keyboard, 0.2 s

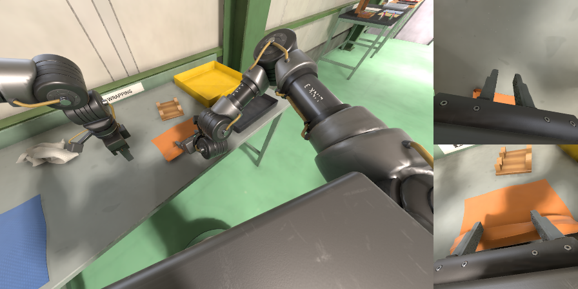R -129 479 414, -56 53 63, 75 0 66, 89. L -326 436 298, 0 100 0, -67 0 75, 29. Base. Head -22 52. Camera 523, 0 79 62, 100 0 0

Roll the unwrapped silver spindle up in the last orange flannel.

-
